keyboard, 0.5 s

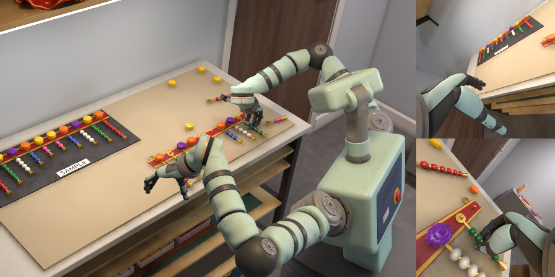R 263 1203 1653, 0 100 0, 69 0 72, 13, tips 13 26 105, 17 52 105, 4 51 106. L -13 1046 1111, 0 100 0, 97 0 -25, 81, tips 13 10 103, 18 -89 104, 3 -90 105. Base. Camera 1227, 5 61 79, 100 -9 0

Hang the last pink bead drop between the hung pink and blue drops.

R> d3 r27 w1 q3 z20 thumb 0 -11 -1 index 1 11 0 middle 0 11 -1
